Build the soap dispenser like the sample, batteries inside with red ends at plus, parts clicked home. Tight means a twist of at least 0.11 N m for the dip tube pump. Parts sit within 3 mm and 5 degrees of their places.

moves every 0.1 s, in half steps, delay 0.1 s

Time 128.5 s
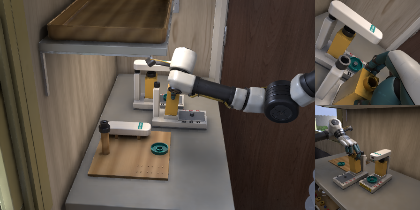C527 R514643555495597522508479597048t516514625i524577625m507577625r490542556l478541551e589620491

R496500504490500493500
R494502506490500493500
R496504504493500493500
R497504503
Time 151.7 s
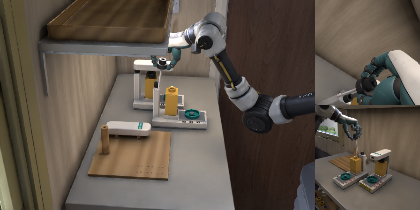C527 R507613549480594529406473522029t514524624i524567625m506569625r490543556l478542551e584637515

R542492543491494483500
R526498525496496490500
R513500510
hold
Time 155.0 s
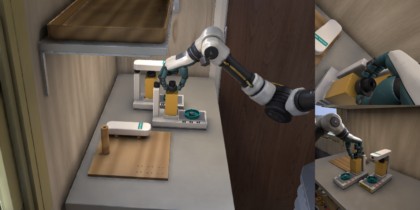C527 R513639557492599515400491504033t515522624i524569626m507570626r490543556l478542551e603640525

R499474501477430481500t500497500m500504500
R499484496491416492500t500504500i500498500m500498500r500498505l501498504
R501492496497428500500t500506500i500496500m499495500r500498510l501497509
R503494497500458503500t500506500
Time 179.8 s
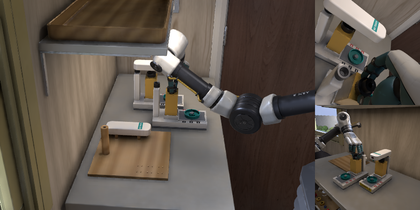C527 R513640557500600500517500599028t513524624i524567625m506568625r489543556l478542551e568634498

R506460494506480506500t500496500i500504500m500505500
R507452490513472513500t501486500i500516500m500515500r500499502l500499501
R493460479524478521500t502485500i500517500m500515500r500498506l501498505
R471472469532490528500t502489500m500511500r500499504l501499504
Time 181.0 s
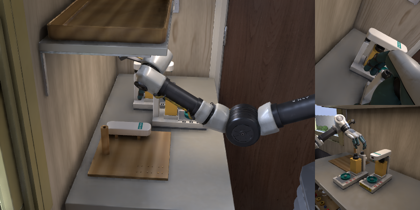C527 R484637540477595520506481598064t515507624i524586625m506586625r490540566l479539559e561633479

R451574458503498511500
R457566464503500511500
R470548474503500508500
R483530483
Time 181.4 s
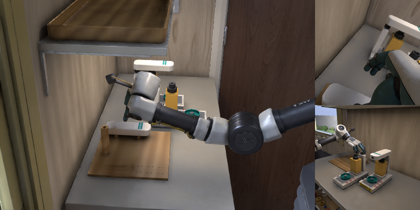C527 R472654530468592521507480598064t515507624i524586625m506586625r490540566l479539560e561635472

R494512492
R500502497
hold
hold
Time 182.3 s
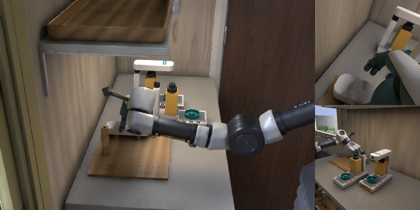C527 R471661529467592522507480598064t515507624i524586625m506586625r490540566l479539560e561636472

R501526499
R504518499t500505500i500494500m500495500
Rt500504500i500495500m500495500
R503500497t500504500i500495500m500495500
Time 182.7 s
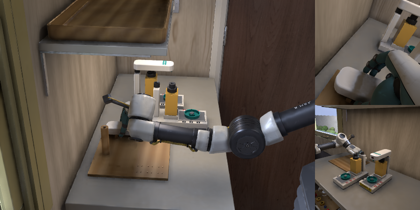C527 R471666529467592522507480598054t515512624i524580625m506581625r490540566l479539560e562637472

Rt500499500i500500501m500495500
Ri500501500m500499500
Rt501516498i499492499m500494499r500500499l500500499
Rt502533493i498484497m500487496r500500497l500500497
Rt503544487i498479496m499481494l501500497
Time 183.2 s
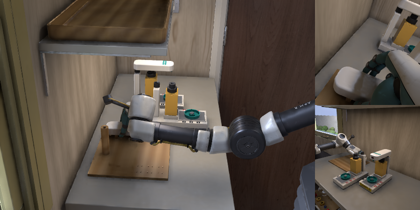C527 R471666529467592522507480598049t515514624i524578625m506577625r490540566l479539559e562638472

Rt503541487i498479495m499480493r500500497
Rt504542486i498476495m499478493r500500497l501501498
R504488499l501501498
R507476501r500500497l500500498
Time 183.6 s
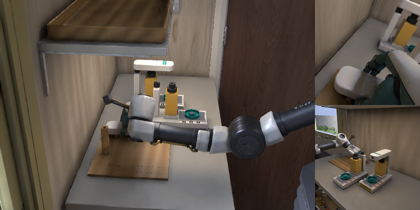C527 R471666529467592521507480598046t515516624i524578625m506577625r490540562l479539556e562638472

R520456508501500501500r500501497l500500498
R538438518
R554426525501498501500t504543485r500501497l500501498
R560420527
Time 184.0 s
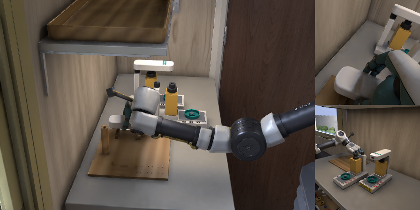C527 R475659531467592522507479598046t515515625i524577625m506576625r490540559l479540554e564640473

R561420526
R558420526r500501499l500501499
R557422527501502499500
R559422532
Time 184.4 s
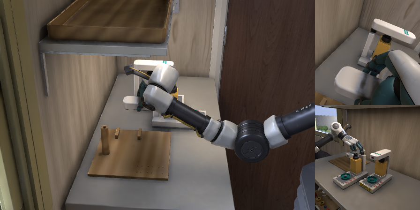C527 R488641538466592522507479598046t515515624i524577625m506576625r490541557l478541552e568644479

R561428537r500501499
R564436546
R565448554501502499500
R562462557
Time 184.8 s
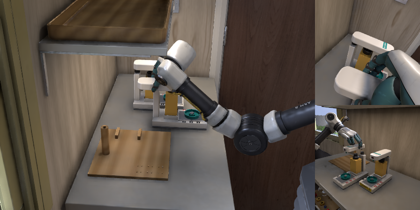C527 R501628547466591523507479597046t515515624i524577625m506576625r490542556l478542551e570643489

R552474547499502499500
R536488532499502499500
R519496515
R507498504
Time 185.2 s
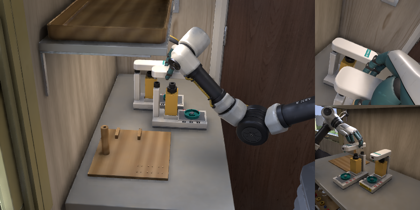C527 R510624556467592522508479597046t515515624i524577625m506576625r490542556l478542551e574643497

hold
hold
R503500497
R501506499501500499500
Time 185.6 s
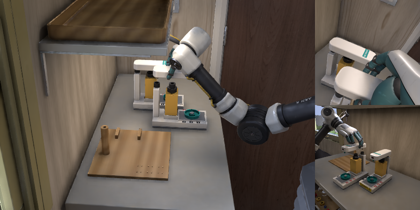C527 R510625557468592522508479597046t515515624i524577625m506576625r490542556l478542551e575643498

R501512499
R501514499503498500500
R503516497
R503516497
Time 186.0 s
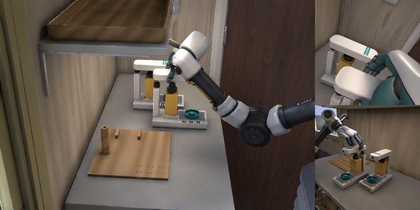C527 R510629557468592523507478597046t515515624i524577625m506576625r490542556l478542551e577646497

R503512497
R501510499
hold
R499504499
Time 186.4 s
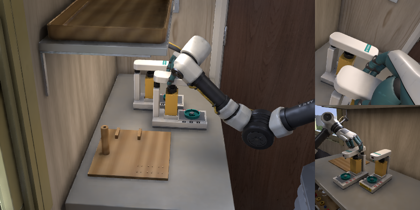C527 R511630557467591524508478597046t515515624i524577625m506576625r490542556l478542551e578647497

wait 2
R499510499
R499518499
R499524499
R499530499
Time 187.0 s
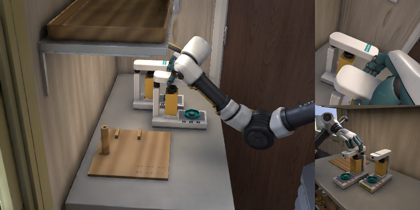C527 R511631557467591524508477597046t516515624i524577625m506576625r490542556l478542551e579647497

hold
R496528499
hold
hold
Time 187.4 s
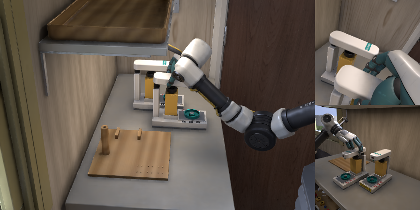C527 R511632557466591524508477597046t516516624i524577625m506576625r490542556l478542551e580648497

R499528499
R499534499
R496536499
hold
hold
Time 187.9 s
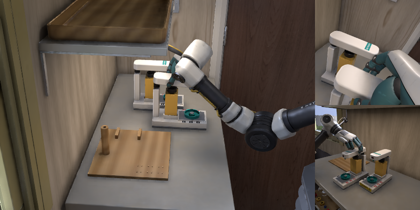C527 R511632557466591525508476597046t517516624i524578625m506577625r490542556l478542551e580649497

R497542500
R497548500
R496550499
R494548500
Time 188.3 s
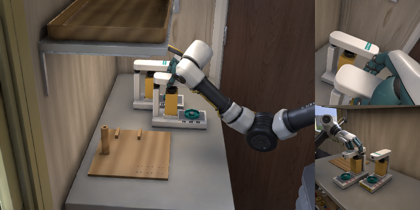C527 R511633557465590525508476597046t518517624i525578625m506577625r490542556l478542551e581649497

hold
hold
R494552503
R494556503
R496558501
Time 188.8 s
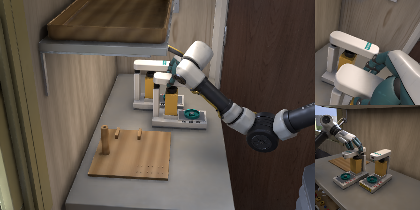C527 R511633556465590525508476597046t518518624i525579625m506578625r490542556l478542551e581649497

R494556503494502492500
R494556503
hold
hold
R494558503
R494560503
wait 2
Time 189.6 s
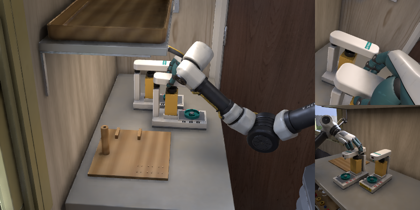C527 R511633556464590525508476597046t519519623i525580626m507579625r490542556l478542551e581650497

R496536501
R497516503t500530492i497480497m499482496r500501500
R497506503t500510498i499493499m500493499r500501500
R500502500t501499500i500501500m500501500r500499500
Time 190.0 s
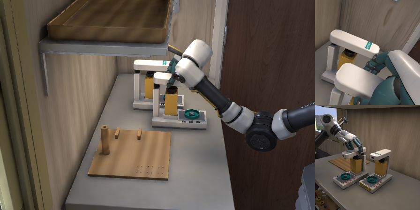C527 R511633556467591523507478597047t518517624i524580626m506579625r490543556l478542551e580648497

R499502499t501498500i501504500m500504500r500499500
Rt501497500i501506500m500506500
Rt498492500i500508500m500508500r500499504l500499501
R501494496t497492501i499502500m500503500l501498505
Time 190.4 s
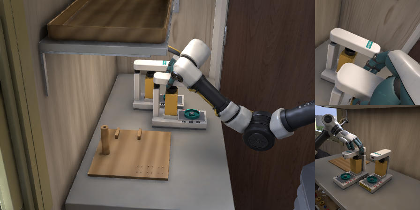C527 R511633557468592523508478597056t519513624i525584625m506583625r490542556l478542551e579648497

R490488496t497495501r500499507l500499504
R476484499499500501500t498500501l500499503
R467486499499498501500r500500504l500500502
R469492501499498501500
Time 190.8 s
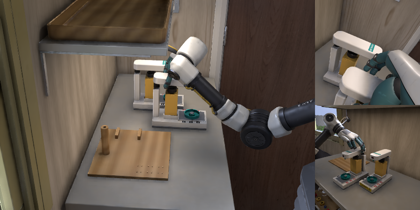C527 R507632557468592523508479597063t516507625i524585626m506585625r490540564l478540556e577646496

R482496499r500500502l501500502
R496496499
Rl500500502
Rt500503500i500495500m500495500
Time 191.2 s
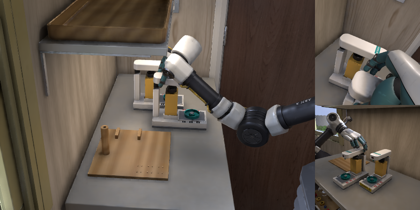C527 R504631557467592522507479598062t515508625i524585626m506585625r490541566l479540558e574643495

hold
Rt500503500i500495500m500495500l501499501
Rt499503500i500495500m500495500
Rt499503500i499500500m500495500
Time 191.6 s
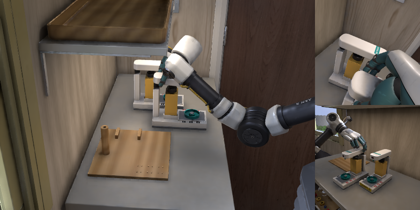C527 R504631557467592522507479598054t516511625i524581626m506580625r490540566l479539560e574643495

Rt500504500m499500500
Rt500504500m500501500
Rt500506499i500496499m500496499
Rt501521496i499488499m500487497r500500498l500500498
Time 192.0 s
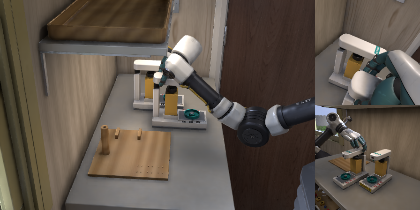C527 R504631557467592522507479598050t515515625i523580625m506579625r490540566l479539560e574644495

Rt503535490i499480497m499479494r500500497l500500497
Rt504540487i498478496m499478493l501500497
Rt504541486i498477495m499476492r500500497l501500497
Rt504541486r500500497
Rl500500497
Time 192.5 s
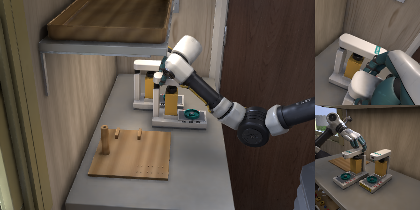C527 R504631557467592522507479598046t515517624i523579625m506577625r491540562l480539556e574643495

Rr499500497
hold
Rr500501497l500501498
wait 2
R500502497500500494500t503541486r499501499l500501499
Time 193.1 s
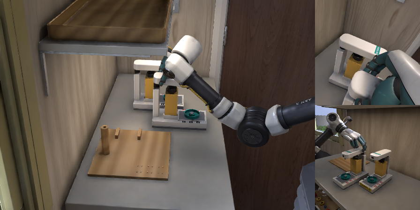C527 R504631557467592522507479598046t515516624i523578625m506577625r490541558l479540552e574643495

R500508497500500489500
R500512497
R501516499r500501499l500501499
R501522499
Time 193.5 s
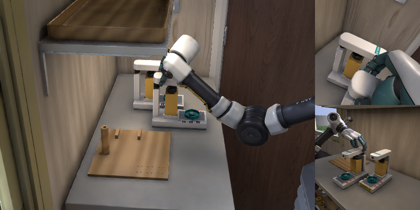C527 R504631557471593522506479598046t515517624i523578625m506577625r490542557l478541551e573642495

R501526499
Rt504542485m500477493r500501499
hold
hold
R500532497
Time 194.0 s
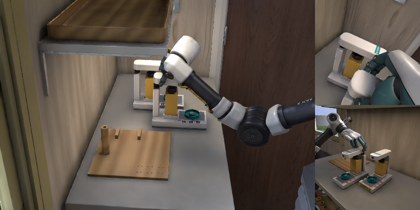C527 R504632557470593522506478597046t517517624i524579625m507577625r490543556l478542551e573643495

R500538497
R500536497
hold
hold
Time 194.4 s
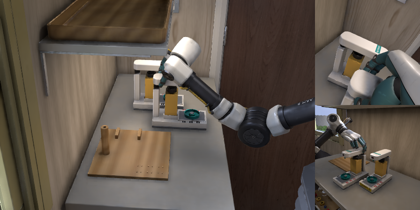C527 R504633557470593522506478597046t517518624i524580625m507578625r490543556l478542550e574644495

R499518499t501521495i499488498m499487497
R499508499t499500500i500499500m500499500
R500504497499502496500t500498500i500502500m500502500
R500502497t500497500i500504500m500504500
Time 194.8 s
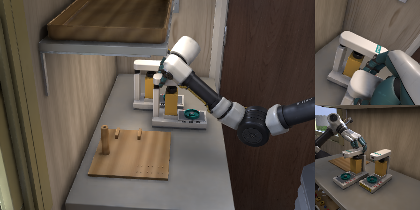C527 R504633557472594521506480598050t517515624i524581625m508579625r490543556l478542550e573643495

R501490496t500489500i500510500m500510500r500499502l500499501
R507472493t499490500i499508500m499508500r500497503l501498505
R518448478504502496500t499494500i499502500m499503500r500498506l500499504
R532434461507502490500t499500500i500497500r500499504l501498504
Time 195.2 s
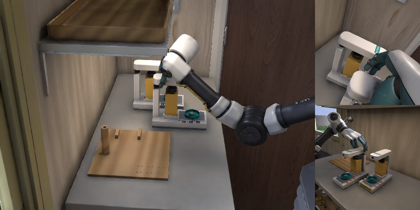C527 R505629556473594522506479597068t516505624i524589625m507588625r490540559l478540554e572641494

R540450436508502486500t499502500i500497500l501499504
R545480416507504484500t499502500r500500502l501500504
R544504406508506483500r500500502
R542508402508506483500r500500502l500500502
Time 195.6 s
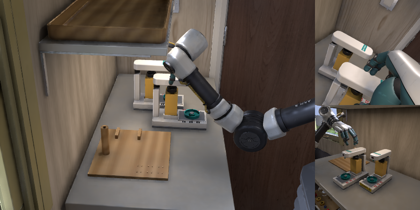C527 R514623541484594528506472596064t515507624i524586625m507586625r490540563l479539558e569644483

R541498400508504483500r500500502
R542484405508504483500r500500502
R542482410508506483500r500500502
R540486419507506484500
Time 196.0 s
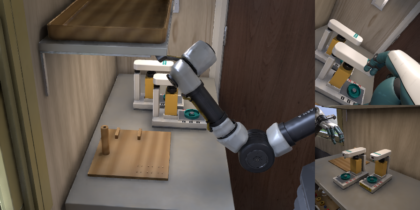C527 R523621522496594535506466594064t515507624i524586625m507586625r490540565l479539560e568647464

R529496439505504489500
R518504462504502493500
R510508481
R504502493
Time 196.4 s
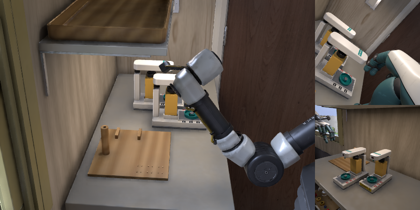C527 R527622513501593537506463593064t515507624i524586625m507586625r490540566l479539560e570648456

hold
hold
hold
hold
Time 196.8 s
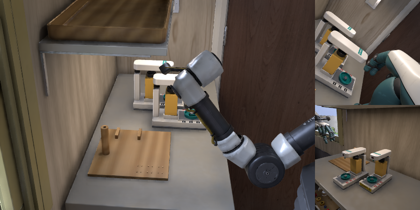C527 R527622513502593537506463593064t515507624i524586625m507586625r490540566l479539560e570649455

hold
hold
hold
hold
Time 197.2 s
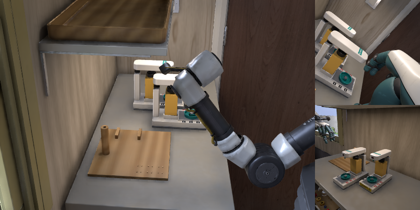C527 R527622513502593537506463593064t515507624i524586625m507586625r490540566l479539560e570649455

done
